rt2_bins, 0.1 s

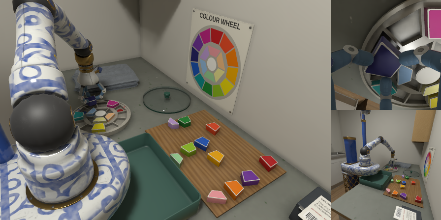R 260 520 59, -2 2 -100, 13 -99 -2, 39, tips 0 -27 133, 24 14 133, -25 14 133. Base. Camera 71 -413 614, 45 69 -56, 85 -53 3

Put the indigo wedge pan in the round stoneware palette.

0 127 128 124 128 128 128 212 128 128 128 128 128 128 128 128 128 128 128 128
